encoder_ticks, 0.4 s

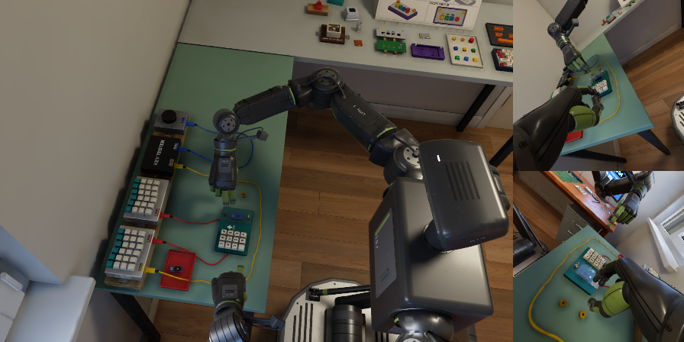R joints 90 53 -98 83 130 -68 -75, 484 -217 70, -2 5 -100, -8 100 5, 32, tips 15 23 124, 24 70 125, 7 70 125, -10 40 66, -21 39 60. L joints 42 33 -32 111 80 -84 -27, 424 78 88, 2 -15 -99, -16 98 -15, 0, tips 33 -78 94, 29 -110 121, 6 -40 64, -10 -38 59, -22 -38 55. Torso joints 397. Base. Camera 379 390 1140, 3 -55 -84, -99 -12 4
3069,2647,933,2993,3525,1277,1198,32,15,23,124,24,70,125,7,70,125,-10,40,66,-21,39,60,2522,2424,1685,3315,2961,1096,1735,0,33,-78,94,29,-110,121,6,-40,64,-10,-38,59,-22,-38,55,397,0,0,2048

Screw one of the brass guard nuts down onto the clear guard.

3019,2609,943,2842,3549,1201,1048,26,15,26,124,24,66,125,7,66,125,-9,40,66,-21,40,60,2516,2425,1684,3315,2958,1100,1731,0,33,-79,94,29,-110,121,6,-40,64,-10,-38,59,-22,-38,54,401,0,0,2048
